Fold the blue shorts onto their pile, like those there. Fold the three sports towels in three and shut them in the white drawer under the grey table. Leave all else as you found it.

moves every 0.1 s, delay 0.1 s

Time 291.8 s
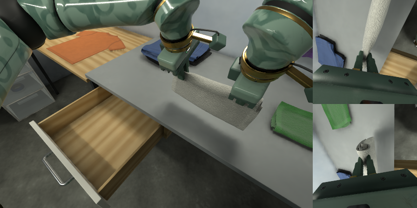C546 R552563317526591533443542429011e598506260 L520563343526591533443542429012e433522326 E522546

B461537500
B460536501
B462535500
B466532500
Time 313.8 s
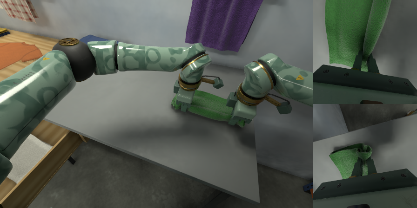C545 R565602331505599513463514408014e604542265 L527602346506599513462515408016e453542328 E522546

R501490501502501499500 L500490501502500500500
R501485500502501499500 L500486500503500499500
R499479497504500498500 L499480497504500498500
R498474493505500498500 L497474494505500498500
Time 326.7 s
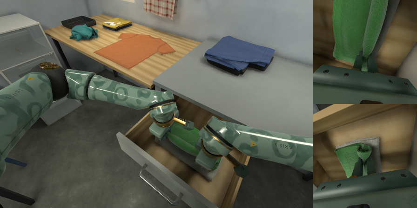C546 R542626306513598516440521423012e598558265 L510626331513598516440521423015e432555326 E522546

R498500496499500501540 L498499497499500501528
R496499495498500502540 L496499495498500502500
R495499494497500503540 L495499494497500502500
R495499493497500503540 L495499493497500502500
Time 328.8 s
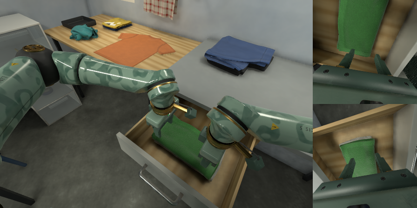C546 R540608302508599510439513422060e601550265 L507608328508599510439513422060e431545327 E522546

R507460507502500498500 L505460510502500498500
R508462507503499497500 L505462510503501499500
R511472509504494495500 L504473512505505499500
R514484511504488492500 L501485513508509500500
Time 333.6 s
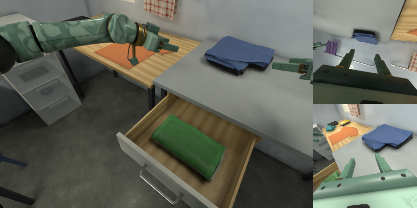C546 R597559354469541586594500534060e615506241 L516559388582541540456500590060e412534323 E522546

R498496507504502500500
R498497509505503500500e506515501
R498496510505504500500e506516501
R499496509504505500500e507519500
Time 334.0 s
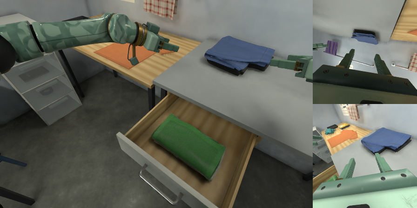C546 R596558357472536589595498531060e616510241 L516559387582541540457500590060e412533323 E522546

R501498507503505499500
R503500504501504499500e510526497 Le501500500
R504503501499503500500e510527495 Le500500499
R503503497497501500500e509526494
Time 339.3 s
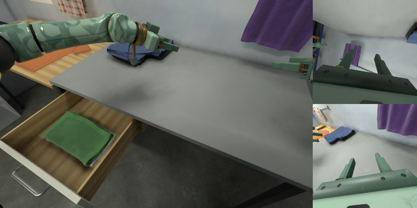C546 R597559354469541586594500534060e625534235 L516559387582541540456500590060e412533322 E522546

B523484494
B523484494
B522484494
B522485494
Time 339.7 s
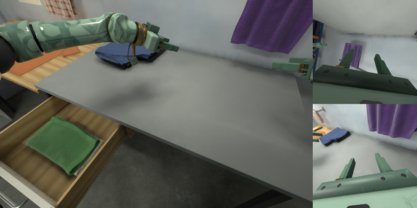C546 R597559354469541586594500534060e625534235 L516559387582541540456500590060e412533322 E522546

B522485494
B522485494
B521485494
B521485494
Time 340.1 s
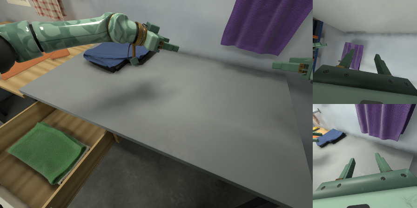C546 R597559354469541586594500534060e625534235 L516559387582541540456500590060e412533322 E522546

B520486495
B519487495
B518487495
B518487495
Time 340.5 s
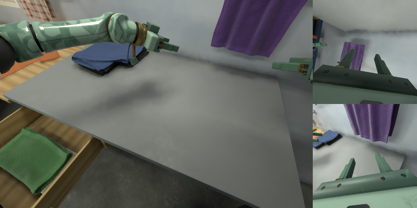C546 R597559354469541586594500534060e626534235 L516559387582541540456500590060e413533323 E522546

B517489496
B515490496
B514490496
B513491496
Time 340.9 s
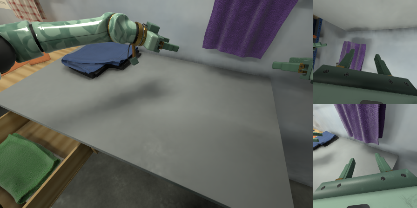C546 R597559354469541586594500534060e625534235 L516559387582541540456500590060e411533322 E522546

B512492497
B510493497
B509494498
B507495498
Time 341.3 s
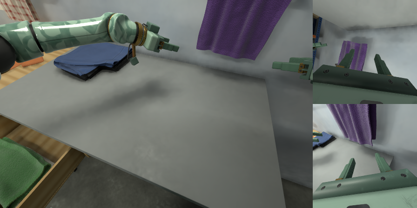C546 R597559354469541586594500534060e625534235 L516559387582541540456500590060e412533322 E522546

B506496499
B505496499
hold
hold
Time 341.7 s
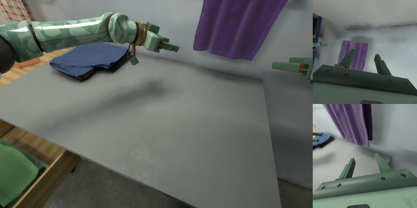C546 R597559354469541586594500534060e625534235 L516559387582541540456500590060e412533323 E522546

hold
hold
hold
hold
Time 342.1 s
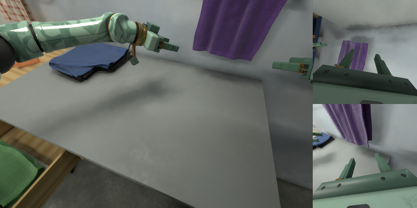C546 R597559354469541586594499534060e625534235 L516559387582541540456500590060e412533323 E522546

E490496
E470487
E448478
E442475
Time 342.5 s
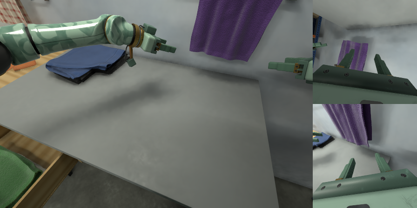C545 R595559356468541586594499535060e625534237 L513559388582541541455500589060e410533321 E521546

E457481
hold
hold
hold
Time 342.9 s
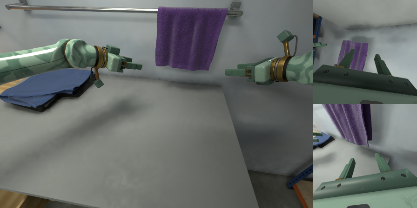C540 R566561372450541577584500554060e620536263 L479561386571541558437500578060e393535299 E509540

hold
hold
hold
R496504511500500500480 L507503509500500500480
R492508522 L515507520
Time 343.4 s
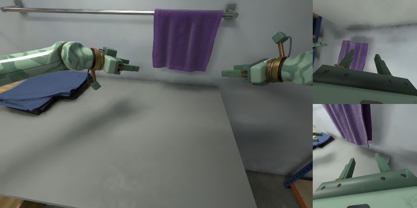C540 R564561373450541576583499555058e620536264 L478561386570541558436500577055e392535298 E508540

R490512529 L519510526
R490512528 L519509525
R490509527 L519507524
R490509526 L518508523
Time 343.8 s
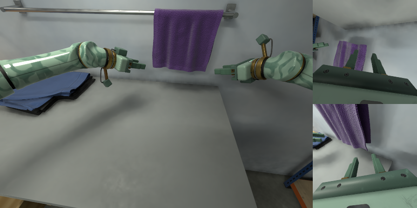C540 R560566385449541576583500556040e612540273 L486565396571541558436500577040e402539304 E508540

R491509522 L515507519
R492505516 L511505513
R493502511 L510502509
R493502510 L510503508
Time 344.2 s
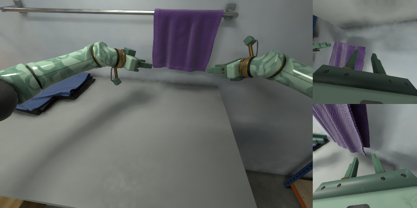C540 R556569393449541576583500556040e603544280 L492568403571541558436500577040e414543309 E508540

R493504511 L510503508
R494504510 L509504508
R496502506
L502500501
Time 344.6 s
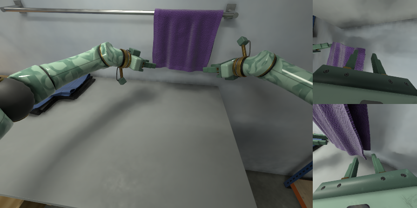C540 R554571397449541576583500555040e597546284 L496570406571541558436501577040e421545310 E508540

hold
R500498499
L501499499
R496499501 L504500500
R493500504 L508501501
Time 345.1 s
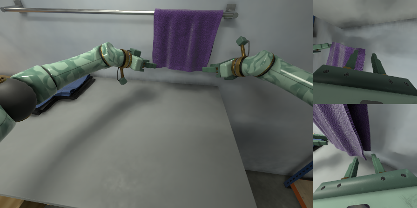C540 R553571398450541576583500555040e596546285 L496570407570541558436500577040e422546311 E508540

R491501505 L510502501
R490501505 L510502502
R491500505 L510501501
R491500505 L509501501
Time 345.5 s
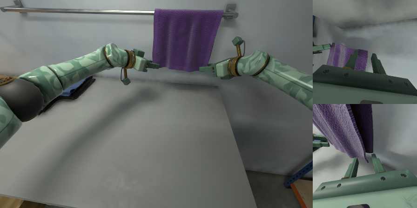C540 R550571400450541576583500555040e592546287 L500571407571541558436500577040e426546311 E508540

R495500503 L506500501
hold
R500499499 L500499499
hold
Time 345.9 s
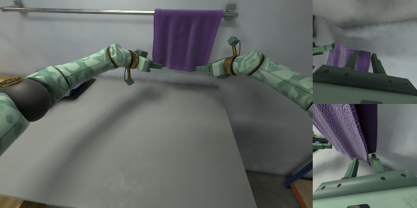C540 R548572401450541576583500555040e589547288 L502571408570541558436500577040e429546312 E508540

hold
hold
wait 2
R500499499500500500460 L500499499500501500460
hold
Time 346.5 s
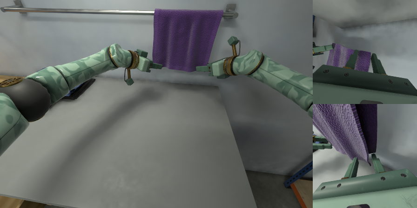C540 R548572401450541576583500555040e589547288 L502571408570540558436500577040e429546312 E508540

L500499499500500500500
hold
hold
hold
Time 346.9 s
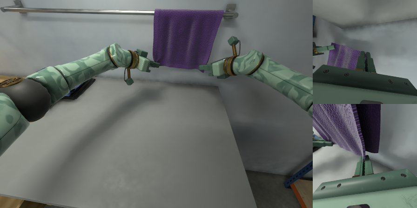C540 R548572401450541576583500555003e589547288 L502571408571541558436500577004e429546312 E508540

hold
hold
hold
hold
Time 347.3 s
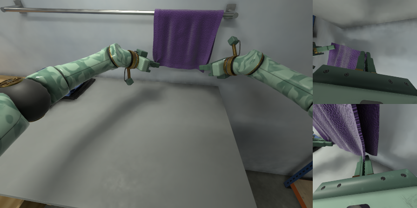C540 R548572401450541576583500555003e589547288 L502571408571541558437500577004e429546312 E508540

hold
hold
hold
hold
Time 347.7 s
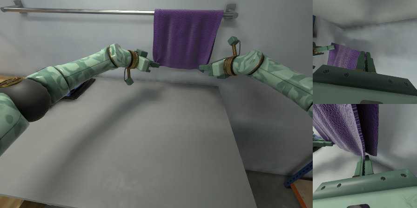C540 R548572401450541576583500555003e589547288 L502571408571541558436500577004e429546312 E508540

hold
hold
hold
hold
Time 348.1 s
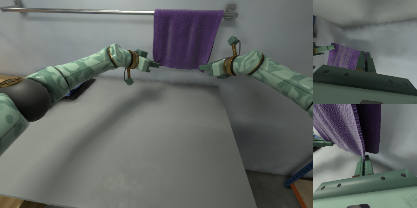C540 R548572401450541576583500555003e589547288 L502571408571541558436500577004e429546312 E508540

hold
hold
hold
hold
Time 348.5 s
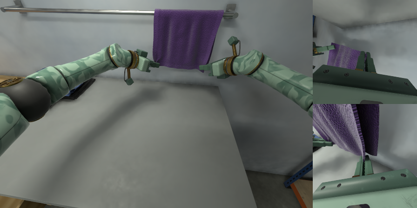C540 R548572401450541576583500555003e589547288 L502571408571541558436500577004e429546312 E508540

hold
hold
R499497490498500500500 L498497491499500501500
R498495481496500501500 L496495482497500501500
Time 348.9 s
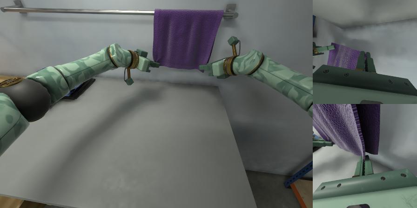C540 R548572401450541576583500555003e589547288 L502571408571541558436500577004e429546312 E508540

R498493475495500501500 L494493476495500501500
R498494475495500501500 L495494476495500500500
R498495476495500501500 L496495477495500500500
R498495476495499501500 L496495476495500501500
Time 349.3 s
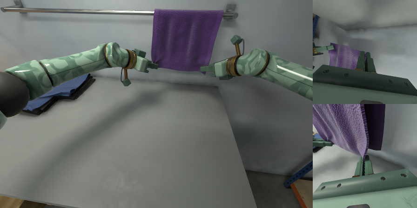C540 R547570394450544574584503555003e598541284 L501570401570544556436503577004e419541310 E508540

R498494476495499501500 L495495476495500501500
R498494477495500501500 L495495477495500501500
R498496485 L497497485
R499498494 L499499494498501500500
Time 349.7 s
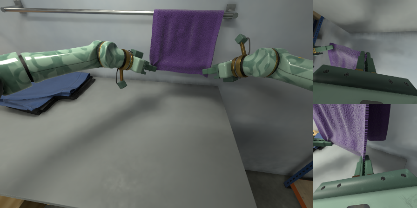C540 R546568383449549571583509554003e605536279 L498568391569549553436508576004e411535308 E508540

R500500499
hold
hold
hold
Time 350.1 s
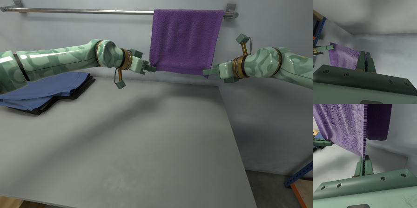C540 R546568382449550570583509554003e606535278 L498567389570550552437509577004e410534307 E508540

hold
hold
hold
hold
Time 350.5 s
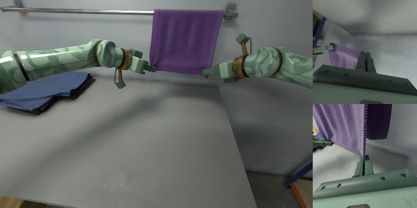C540 R546567382449550570583509554003e606535278 L498567389570550552437509577004e410534307 E508540

hold
hold
hold
hold
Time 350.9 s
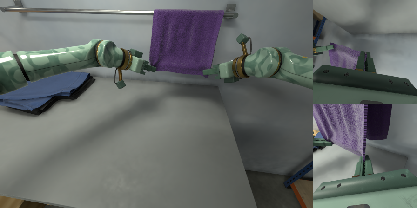C540 R546567382449550570583509554003e606535278 L498567389570550552437509577004e410534307 E508540

hold
hold
hold
hold
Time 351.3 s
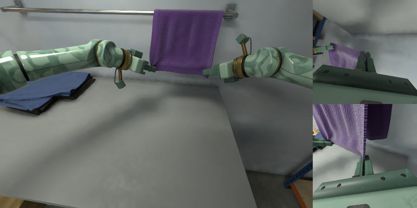C540 R546567382449550570583509554003e606535278 L498567389570550552437509577004e410534307 E508540

hold
hold
hold
hold
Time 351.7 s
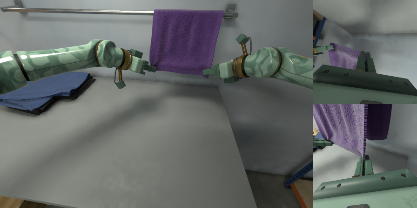C540 R546567382449550570583509554003e606535278 L498567389570550552437509577004e410534307 E508540

hold
hold
R498493488496500500500 L498493488497499501500
R496487476493500501500e509479490 L497487476493499501500e488478493
R495483468492500501500 L496483468492500501500e486475491
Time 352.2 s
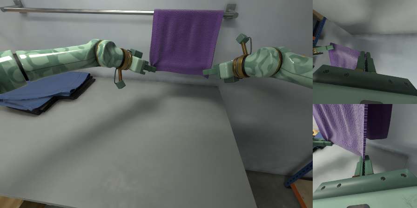C540 R546567380449551569583510554003e607533277 L498567387569551551436510576004e409533306 E508540

R495484468491500501500 L496484468491501501500
R494486470491500502500 L496486470491500501500
R494485471491499502500 L497486470491500501500
R494484469491499501500 L497486467491500502500
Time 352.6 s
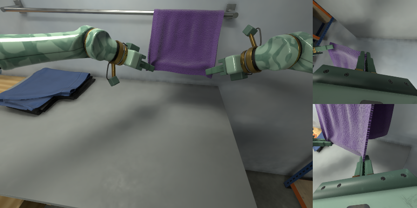C540 R544560368448557563583518552003e611524272 L496560376569557545436518575004e403524303 E508540

R495483469491500501500 L497487467490501502500
R495483470493500501500 L496488466491501502500
R494483471495500501500 L496484469494501501500
R494482471496499501500 L496481471496501501500
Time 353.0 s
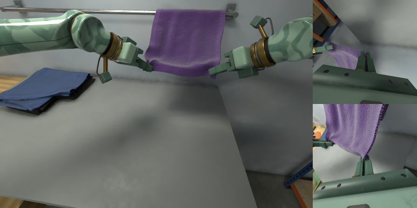C540 R542554356447564556583525550003e614519267 L495554363567563538435525572004e399518298 E508540

R495482472496499501500 L496482472496501500500
R495483472495500501500 L496482472496500500500
R495483472496500501500 L496482472495500500500
R495482472496500501500e503486487 L496482472495500501500
